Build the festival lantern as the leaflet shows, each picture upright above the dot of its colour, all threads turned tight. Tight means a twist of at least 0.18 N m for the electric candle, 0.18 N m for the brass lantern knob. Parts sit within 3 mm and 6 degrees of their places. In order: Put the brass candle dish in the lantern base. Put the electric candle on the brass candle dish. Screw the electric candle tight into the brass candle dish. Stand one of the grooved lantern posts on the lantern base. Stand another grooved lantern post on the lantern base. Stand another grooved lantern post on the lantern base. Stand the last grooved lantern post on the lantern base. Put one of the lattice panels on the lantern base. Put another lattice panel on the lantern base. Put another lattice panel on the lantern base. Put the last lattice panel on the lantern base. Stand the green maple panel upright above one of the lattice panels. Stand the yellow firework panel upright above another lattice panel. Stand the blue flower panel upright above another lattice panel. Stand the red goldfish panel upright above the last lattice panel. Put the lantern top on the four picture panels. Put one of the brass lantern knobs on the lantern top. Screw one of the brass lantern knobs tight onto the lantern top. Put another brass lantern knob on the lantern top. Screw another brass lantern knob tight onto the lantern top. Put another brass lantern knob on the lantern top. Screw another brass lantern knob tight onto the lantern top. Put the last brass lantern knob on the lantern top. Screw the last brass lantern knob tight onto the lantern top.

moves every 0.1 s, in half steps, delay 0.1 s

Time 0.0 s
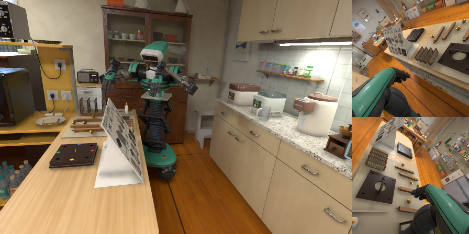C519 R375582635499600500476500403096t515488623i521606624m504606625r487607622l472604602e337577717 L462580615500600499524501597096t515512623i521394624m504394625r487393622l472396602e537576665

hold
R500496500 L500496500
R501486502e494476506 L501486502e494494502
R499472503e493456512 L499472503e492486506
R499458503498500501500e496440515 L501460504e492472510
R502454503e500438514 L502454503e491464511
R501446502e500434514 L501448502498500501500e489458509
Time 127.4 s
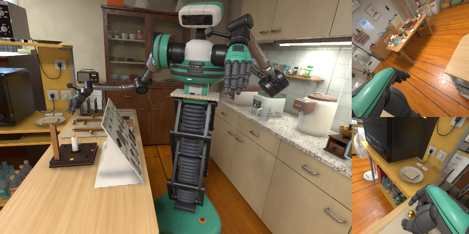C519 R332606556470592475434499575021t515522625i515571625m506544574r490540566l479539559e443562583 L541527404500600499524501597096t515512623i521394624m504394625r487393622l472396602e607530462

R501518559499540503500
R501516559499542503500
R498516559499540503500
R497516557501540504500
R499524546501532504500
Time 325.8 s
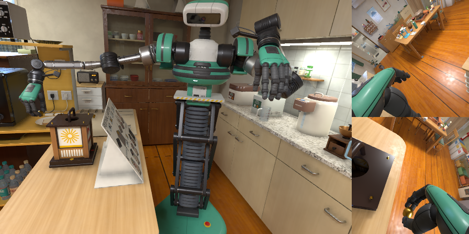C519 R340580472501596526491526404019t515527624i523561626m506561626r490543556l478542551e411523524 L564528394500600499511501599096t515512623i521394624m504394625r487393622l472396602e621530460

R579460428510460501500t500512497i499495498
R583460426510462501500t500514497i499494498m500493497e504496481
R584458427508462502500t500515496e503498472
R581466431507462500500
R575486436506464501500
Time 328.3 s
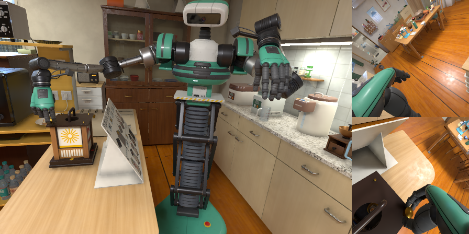C519 R372577444482592534541538417019t515527625i524561625m506561625r490543556l478542551e415529513 L564528394500600499511501599096t515512623i521394624m504394625r487393622l472396602e621530460

R495496511470500484500
R495498511467500483500
R497498509467500483500t500512497
R497500509468500485500t500513497i499495499
R497502507479500490500t500512497i499496499
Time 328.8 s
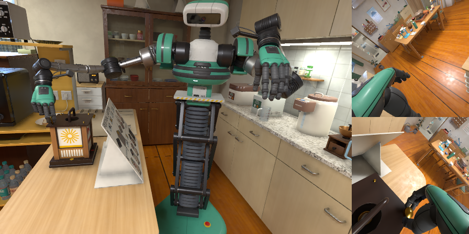C519 R371577444494599510545512411019t515527625i524560625m506561625r490543556l478542551e413530523 L564528394500600499511501599096t515512623i521394624m504394625r487393622l472396602e621530460

Rt500511497
hold
hold
hold
R502502499500532500500e506520530
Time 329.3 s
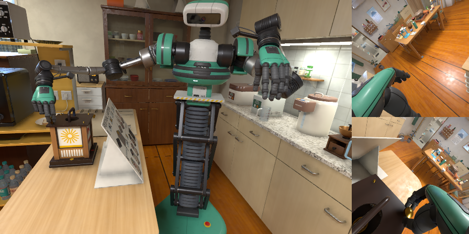C519 R371577445498600501545501411019t515527624i523560625m506561625r490543556l478542551e413532526 L564528394500600499511501599096t515512623i521394624m504394625r487393622l472396602e621530460

R502502499499566498500e517546554
R501502502499588498500
R499502503500600500500t502513497i499495499m500493498e522542562
R500502500500608500500t503515496i499494498m500492497
R500502500500612500500
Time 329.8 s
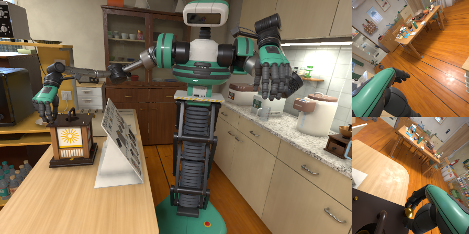C519 R372577444499600500492500400019t514527624i523560625m506561625r490543556l478542551e417540538 L564527394500600499511501599096t515512623i521394624m504394625r487393622l472396602e621530460

R499504498501614502500
R500504500501618502500
R500504500501620502500
R498504501501620502500
R495502503503622501500e510506407
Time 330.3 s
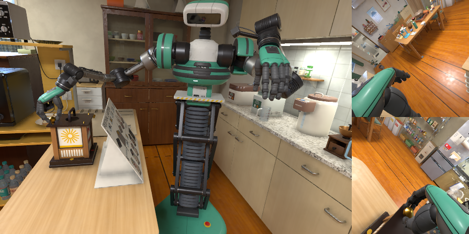C519 R371577444499600499411499454018t514527624i524560625m506561625r490543556l478542551e420545536 L564527394500600499511501599096t515512623i521394624m504394625r487393622l472396602e621530460

R498502504502622499500
R499502503503610501500
R503500501503568501500
R503500501503528501500
hold
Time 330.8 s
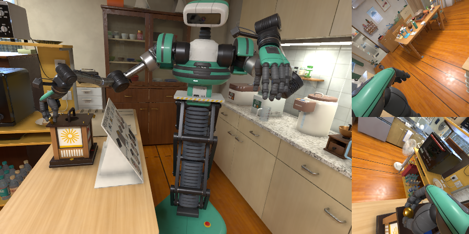C519 R370577445499600499410499544019t515527624i524560625m506561625r490543556l478542551e424546513 L564528394500600499511501599096t515512623i521394624m504394625r487393622l472396602e621530460

Rt502511498i499496499m500494498
R500500500500498500500t501508498i499497499m500496498
R502502499500490500500t500502500i500499500m500499500
R499502498500480500500t500499500i500501500m500501500
R500502500500460500500i500501500m500501500
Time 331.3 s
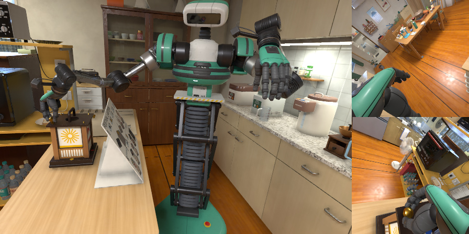C519 R370577445498600500409499541020t515526625i524561625m506562625r490543556l478542551e424546514 L564528394500600499511501599096t515512623i521394624m504394625r487393622l472396602e621530460

R500500500499438498500t499499500i500502500m500502500
R498500501499414496500t499498500i500502500m500503500e475486584
R497498499501396494500t500494500i500508500m500508500r500499502l500500502
R499496498503388493500i500509500m500508500r500498504
R501496497503388493500t500498500m500506500r500499503l501498505
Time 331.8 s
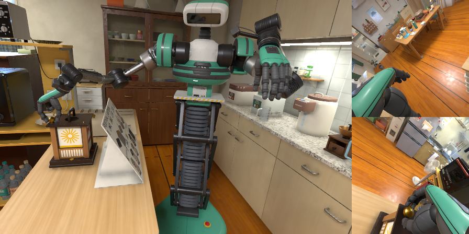C519 R371578445501600502404501474031t515521625i524567625m506568625r490542557l478541552e419543533 L564527394500600499511501599096t515512623i521394624m504394625r487393622l472396602e621530461

R499496496503388493500t500501500m500503500r500499506l500499503
R501498497504386495500
R501498497505386497500r500499505l500500502
R503498498505388497500r500500502
R502496499503388498500r500500502
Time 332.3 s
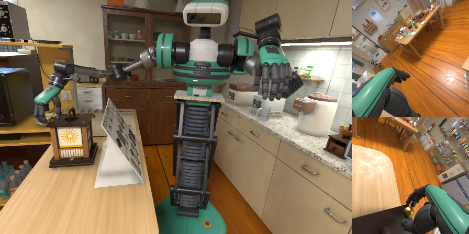C519 R371578444500600510461509408036t515521625i524572625m506572625r490540564l478540556e416538538 L564528394500600499511501599096t515512623i521394624m504394625r487393622l472396602e621530461

R502496499504388499500l501500502
R503498501506390501500
R503496501504394502500
R504498502503410501500l500499501
R504498502501428502500
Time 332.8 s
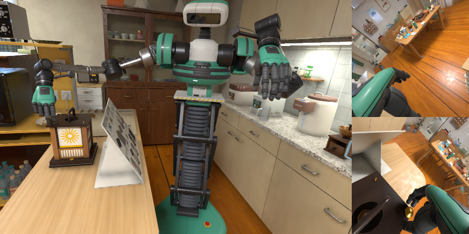C519 R371578445489599511552515416036t515521625i524572625m506572625r490540566l479540559e414531521 L564528394500600499511501599096t515512623i521394624m504394625r487393622l472396602e621530460

R504498502501454502500
R501498502501474502500t500504500i500497500m500497500
Rt500506500i500495500m500495500
R500500500500496500500i500495500m500495500
Rt500505500i500495500m500495500
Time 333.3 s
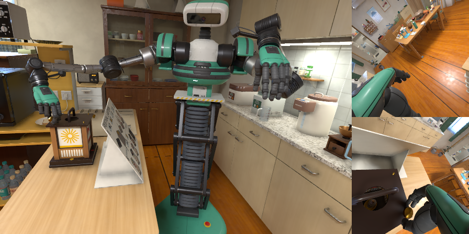C519 R371578445484599507580517442030t515524625i524569625m506570625r490540566l478539560e416528510 L564528394500600499511501599096t515512623i521394624m504394625r487393622l472396602e621530460

Rt500505500i500495500m500495500
Rt500503499i500499499m500499499
Rt501507498i500498499m500498499r500500498l501500498
Rt501511496i499497498m500497498r500500497
R500498500500502500500t501510497i499496499l501501497
R500498500500514500500i499494499m500495499r500500497
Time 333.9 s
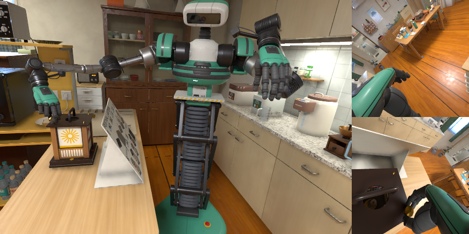C519 R371578445485599507580517442020t515530624i524565625m506565625r490540563l479539557e416528510 L564528394500600499511501599096t515512623i521394624m504394625r487393622l472396602e621530461

R498498501500532500500r500500497l501500498
R497500499500564500500m499495498l500500498
R496500498500594500500t501509498r500500497l500500498
R497500499500612500500
R497500499500616500500t501510498i499496499m500496499r500501497l500501498
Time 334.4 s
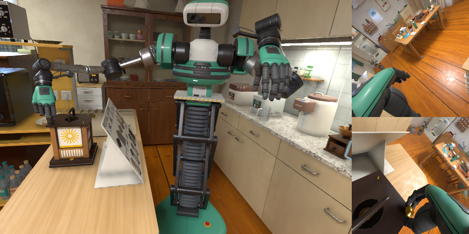C519 R371578445492599515531517407020t514529624i524564625m506564624r490540559l479540554e413531526 L564528394500600499511501599096t515512623i521394624m504394625r487393622l472396602e621530460

R498500497500618500500e499506563
R499500496500618500500
R498500497500618500500r500501498l500501498
R497502499501618502500
R498502501501618502500
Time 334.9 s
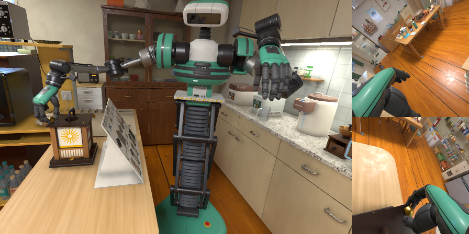C519 R371577444506599514444515418020t514529624i523564625m506565625r490541557l478541552e413532536 L564528394500600499511501599096t515512623i521394624m504394625r487393622l472396602e621530460

R499504503501618502500t503510498r499502499
R501506504502620499500
R503506505503620498500
R507506503504618499500
R508506502504612499500
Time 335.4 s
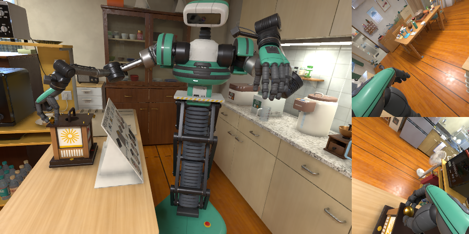C519 R371578445515599500401515507020t515530624i523564625m506565625r490543556l478542551e415536526 L564527394500600499511501599096t515512623i521394624m504394625r487393622l472396602e621530460

R507506500504576499500
R504506499503534498500
hold
R504506502
hold
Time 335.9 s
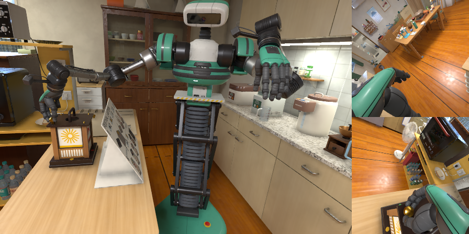C519 R371578445513599494414515550020t515530624i523564625m506565625r490543556l478542551e419539513 L564528394500600499511501599096t515512623i521394624m504394625r487393622l472396602e621530460

hold
R499500498500500500500
hold
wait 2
R500500500500500500500
hold
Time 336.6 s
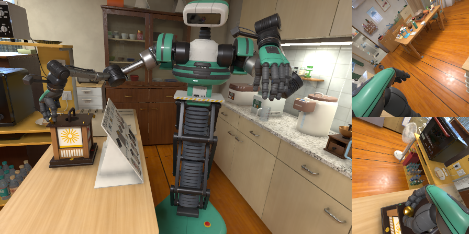C519 R371578445513599493414514549020t515530624i523564625m506565625r490543556l478542551e419539513 L564528394500600499511501599096t515512623i521394624m504394625r487393622l472396602e621530460

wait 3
R503504501502492499500t501505498i500498499m500498499
R506506501502480499500t499500500i500499500m500499500
R504506499500460500500t500499500i500501500m500501500
R501506497500440500500t500499500i500502500m500502500
R496500498500414500500t500498500i500502500m500503500
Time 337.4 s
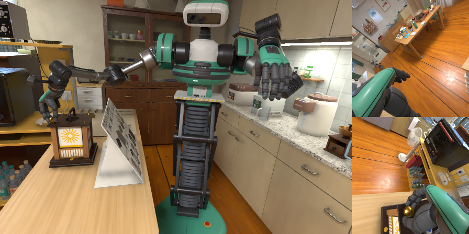C519 R372578445513599496408514537022t515528624i524565625m506565625r490543556l478542551e418539517 L564528394500600499511501599096t515512623i521394624m504394625r487393622l472396602e621530460

R496496498499396498500t500497500i500503500m500503500
R499496498499386498500t500493500i500505500m500506500r500498504l500499503
R501496497500384500500i500505500r500499503
R501494497498384501500t500496500r500498507l501498506
R501494497497384499500t500499500r500500504l500499503
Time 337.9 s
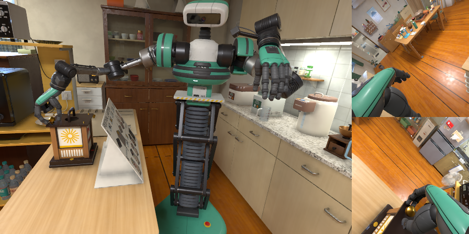C519 R372579444511599510414515452034t515522624i524571625m506572625r490542558l478541553e413533533 L564527394500600499511501599096t515512623i521394624m504394625r487393622l472396602e621530460

R499496498499386498500r500500504l500500503
R499496498499386498500m500500501r500500502l500500502
R500496500499384498500r500500502
R501498502497388499500
R501498502497404499500r500500501l501500501
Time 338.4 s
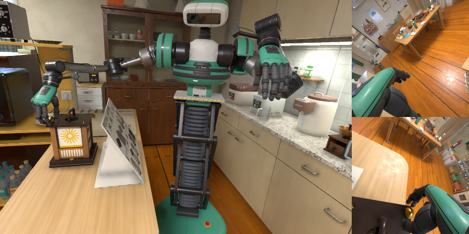C519 R371578444495599516505516402036t515521624i524572625m506573626r490541564l478540558e412530530 L564528394500600499511501599096t515512623i521394624m504394625r487393622l472396602e621530460

R501498502499426498500r500499501
R501498502500452500500
R501498502500474500500t500503500i500498500m500496500r500499501
Rt500505500i500496500m500494500
R500498500500498500500t500505500i500496500m500494500
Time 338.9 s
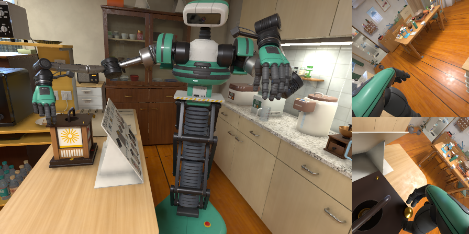C519 R371578445489599512550516415035t515522624i524572625m506572626r490540565l479540559e413530522 L564528394500600499511501599096t515512623i521394624m504394625r487393622l472396602e621530460

Rt500504500i500496500m500494500l500499501
R500500500t500504500i500496500
Rt500504500i500496500
Rt500501499i500501500m500498499
Rt500505498i500499499m500496498r500500499l501501498
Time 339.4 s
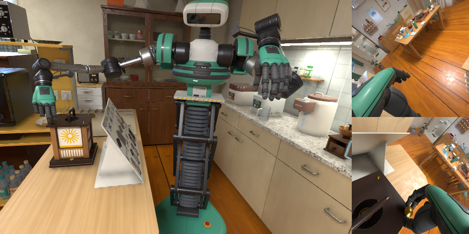C519 R371577445489599512551516415023t515527624i524566625m506564626r490540566l478539560e413530522 L564528394500600499511501599096t515512623i521394624m504394625r487393622l472396602e621530460

R500500500500502500500t501507498i500498499m500495498r500500497
R500500500500514500500t500506499i500498500m500497499l501500497
R498498501500530500500t500504499i500499500r500500497l500500497
R498500501500560500500t501505499m500497499r500500497
R497500499500586500500t501507499i499498500m500496499r500500497l500500498
R497500499500600500500r500500497l501501498
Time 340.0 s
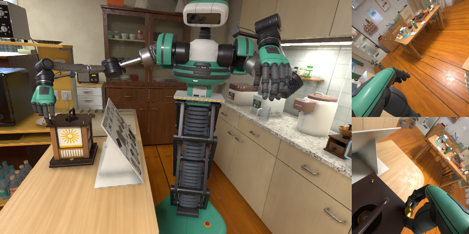C519 R371578445492599514531516406021t515528624i524565625m506564625r490540562l479539556e413530527 L564528394500600499511501599096t515512623i521394624m504394625r487393622l472396602e621530460

R499500498500604500500t501509498i499498499m500495498r500501497l501501498
R499500498500604500500t502509498i500497499m500494498l500501498
R499502498500604500500t502510498r500501498l500500498
R498502501500604500500t502511497i500496499m500493498r500501498l500501498
R499504503502606499500
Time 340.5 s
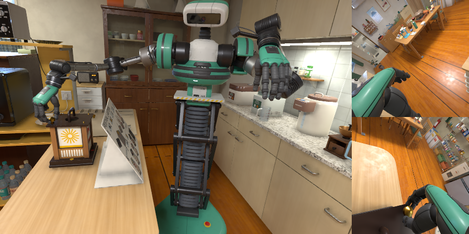C519 R371578444505599514446515417020t515529624i524564625m506563625r490541558l479541553e412528537 L564528394500600499511501599096t515512623i521394624m504394625r487393622l472396602e621530460

R501504502502606499500
R501506502502604499500i499496499r500501499
R503506501503604501500
R504506502504604499500
R507508503503604498500
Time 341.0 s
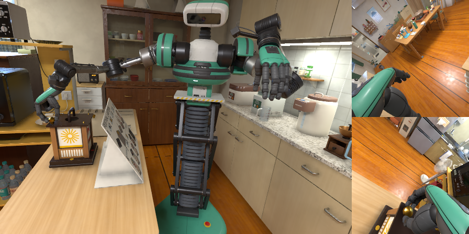C519 R371578445514599503401514492020t515529624i524564625m507563625r490542556l479541551e413532527 L564527394500600499511501599096t515512623i521394624m504394625r487393622l472396602e621530460

R508508502503598498500
R509506499503564498500
hold
hold
hold
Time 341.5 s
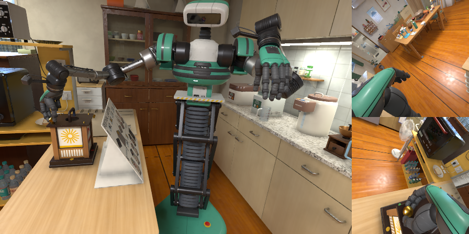C519 R371578445513599493417515554020t515529624i523564625m506563625r490542556l479541551e419537513 L564528394500600499511501599096t515512623i521394624m504394625r487393622l472396602e621530460

R500500500500500500500
hold
hold
hold
R500500500500500500500
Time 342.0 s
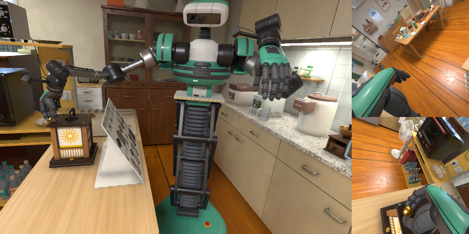C519 R371578445512599493417514554020t516529624i524564625m507563625r490542556l479541551e419537513 L564528394500600499511501599096t515512623i521394624m504394625r487393622l472396602e621530460

hold
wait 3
R503504501501492497500t500506499i500498500m500497499
R504508499499480498500t500499500i500499500m500499500
R503508498500460500500i500501500m500501500
R501506497500440500500t500499500i500502500m500502500
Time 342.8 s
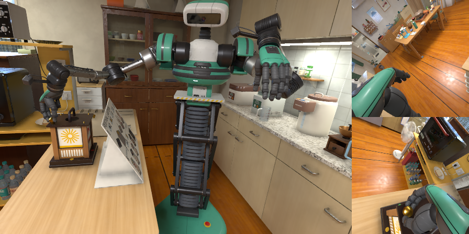C519 R371578445513599494414514549021t516528624i524564625m506563625r490542556l479541551e418537515 L564528394500600499511501599096t515512623i521394624m504394625r487393622l472396602e621530460

R496500498500414500500t500498500i500503500m500503500
R496496498499394498500t500497500i500503500m500503500
R499494498499382498500t499495500i500505500m500508500r500500503l500499501
R499494498500380500500r500499504l500498505
R501494497500380500500i500503500r500497505
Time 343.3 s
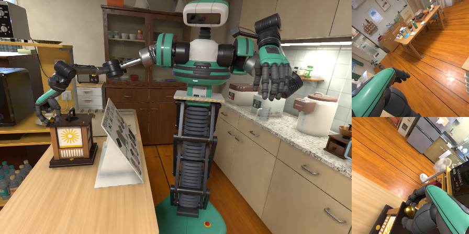C519 R372579444513599507405515474029t516524624i524569625m507568625r490542557l478541551e413531530 L564528394500600499511501599096t515512623i521394624m504394625r487393622l472396602e621530460

R499496496499380498500r500499505l500499503
R498496497497382499500t500499500r500500504l500500502
R497496499497386499500r500501503
R499496503497404499500r500500502l501500502
R501496502497424499500r500500502
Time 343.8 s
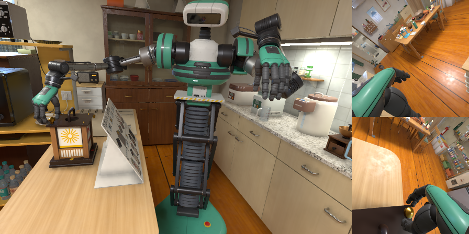C519 R372578444500599517474516405035t515522624i524572625m507573625r490541564l478539557e411527536 L564528394500600499511501599096t515512623i521394624m504394625r487393622l472396602e621530460

R501500502499452498500l500500502
R500500500499472498500t500502500i500499500m500497500l500500502
Rt500505500i500496500m500495500
R502498499500496500500m500495500
Rt500504500i500496500m500495500
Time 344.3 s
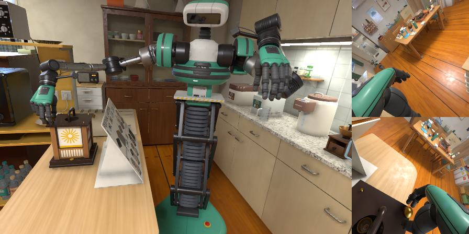C519 R371578444494599514514515402032t515523624i524570625m507570625r490541566l479539560e412528531 L564528394500600499511501599096t515512623i521394624m504394625r487393622l472396602e621530460

Rt500504500i500496500m500495500
Rt500504500i500496500m500496500
Rt500501500i500496500
Rt500503499i499500500m500498499l500500499
Rt500508498i499499499m500496498r500500497l500500497
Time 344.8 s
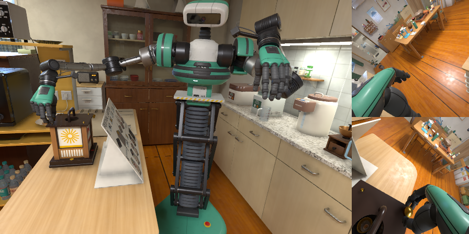C519 R371577444494599515514515402022t515527624i524564625m507564626r490541566l479539560e412528531 L564528394500600499511501599096t515512623i521394624m504394625r487393622l472396602e621530460

Rl501500497
R501500502500502500500t501509498i500497499m500495498
R500500500500512500500r500500497l501501498
R498500501500528500500l500500498
R498500501502558499500r499500497l500500498
R497500499502586499500i500497500r499500497l500500498
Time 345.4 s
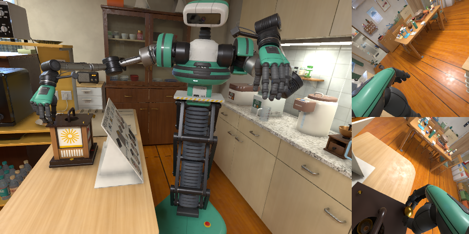C519 R371578444496599515505515401020t515529624i524564625m507564625r491541561l479540556e412528533 L564528394500600499511501599096t515512623i521394624m504394625r487393622l472396602e621530460

R497500499500600500500t501509498l500501498
R498500501500604500500t501511497i499496499m499494498r500501497l500501498
R499502503500606500500l500501498
R501506502503606501500i499496499m499493498r500501498l500501498
R501506502503606501500r500501499
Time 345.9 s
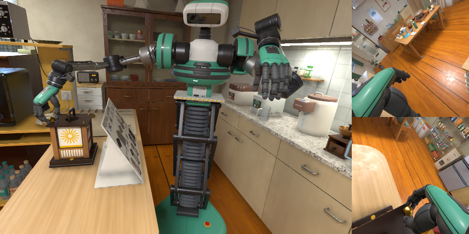C519 R371578444509599512431515430020t515529624i523564625m506564625r490541558l478541552e411526537 L564528394500600499511501599096t515512623i521394624m504394625r487393622l472396602e621530460

R501506502503606501500
R504506502502604499500
R506506501502604499500m500494498r500501499
R507508503503604498500
R508508502503600498500
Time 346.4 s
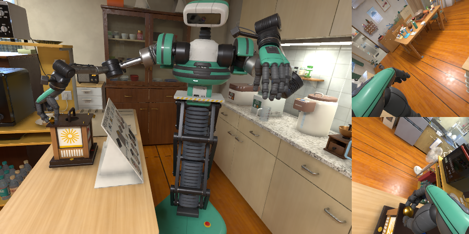C519 R371578445515599499402515514020t514529624i523564625m506563625r490542556l478542551e414533524 L564528394500600499511501599096t515512623i521394624m504394625r487393622l472396602e621530460

R509508499503568498500
hold
hold
hold
R498500501500500500500
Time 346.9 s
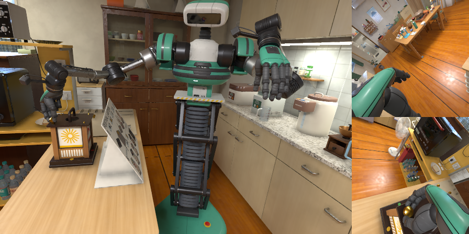C519 R371578445513599493420515558020t515529624i523564625m506563625r490543556l478542551e418536512 L564528394500600499511501599096t515512623i521394624m504394625r487393622l472396602e621530460

hold
hold
hold
hold
R500500500500500500500
hold
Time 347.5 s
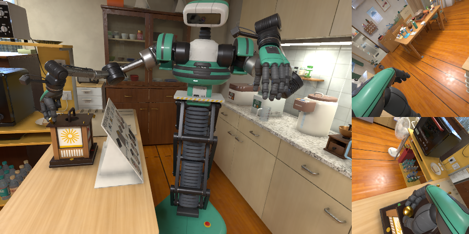C519 R371578445512599493420514558020t515529624i523564625m506563625r490543556l478542551e418536512 L564528394500600499511501599096t515512623i521394624m504394625r487393622l472396602e621530460

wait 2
R504504499500494500500t502510498m500495499
R506508498500486500500t501504499i500498499m500498499
R504506499499474498500t500499500i500501500m500501500
R498504501501464497500t499499500
R491498501502460499500t499498500i500502500m500502500
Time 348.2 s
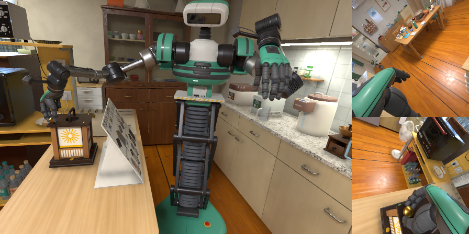C519 R372578445512599494415514551021t516528624i524565625m506563625r490543556l478542551e418536515 L564528394500600499511501599096t515512623i521394624m504394625r487393622l472396602e621530460

R487494502500462500500t499498500i500502500m500503500
R489494502498474501500t499496500i500504500m500505500r500500501
R497496502498486501500t500495500i500505500m500507500r500497503l500499501
R501498502500494500500i500504500r500498506l501498505
Ri500503500r500499504l500499504
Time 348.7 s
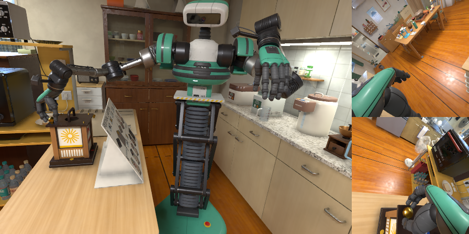C519 R370578445513599498404514526031t514523624i524569625m506569625r490542557l478541551e415534521 L564528394500600499511501599096t515512623i521394624m504394625r487393622l472396602e621530460

R500500500r500500503l500499503
Rr500500502l500500502
hold
Rr500500502l501500502e508516497
Rr500500502e518532491
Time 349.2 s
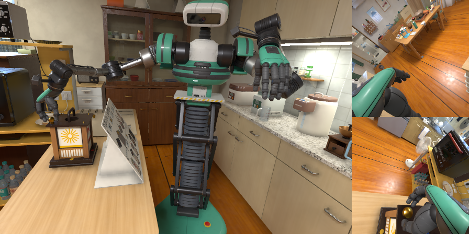C519 R370578445514599498404514525036t515521624i524572625m506572625r490540563l478540556e415534521 L564528394500600499511501599096t515512623i521394624m504394625r487393622l472396602e621530460

Rr500500502l500500502e526544485
R500500500500500500500r500500502l500500502e528542481
Re523534484
hold
hold
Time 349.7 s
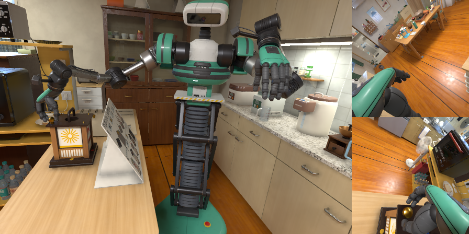C519 R370577446514599498404514525036t515521624i524572625m506572625r490540566l478539559e421543518 L564528394500600499511501599096t515512623i521394624m504394625r487393622l472396602e621530460

hold
R500500500
hold
R502500499500494500500
R502500499500486500500
R500498500500472500500
